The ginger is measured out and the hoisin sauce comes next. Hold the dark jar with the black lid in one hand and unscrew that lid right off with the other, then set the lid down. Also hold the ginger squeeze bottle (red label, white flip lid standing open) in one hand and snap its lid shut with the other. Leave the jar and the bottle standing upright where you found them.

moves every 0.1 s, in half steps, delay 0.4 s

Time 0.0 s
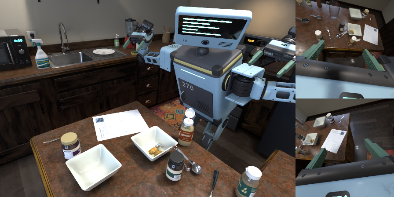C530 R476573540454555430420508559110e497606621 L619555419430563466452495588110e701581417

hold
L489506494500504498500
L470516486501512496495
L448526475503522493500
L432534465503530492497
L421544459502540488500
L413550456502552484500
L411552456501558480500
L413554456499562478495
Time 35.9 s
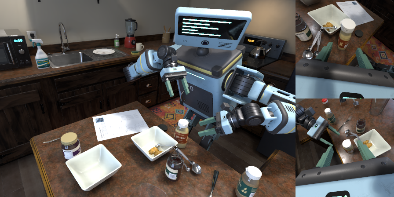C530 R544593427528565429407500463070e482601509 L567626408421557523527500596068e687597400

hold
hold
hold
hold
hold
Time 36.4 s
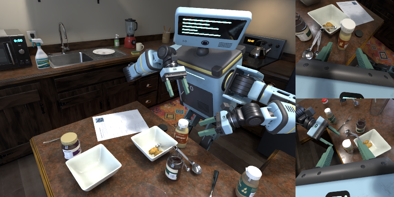C530 R544593427528565429407500463070e482601509 L567626408421557523527500596068e687597400

hold
hold
hold
hold
hold
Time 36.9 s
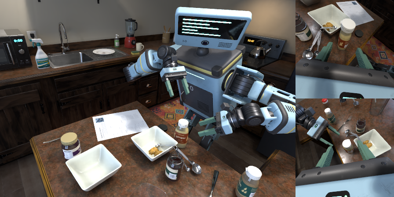C530 R544593427528565429407500463070e482601509 L567626408421557523527500596068e687597400

done
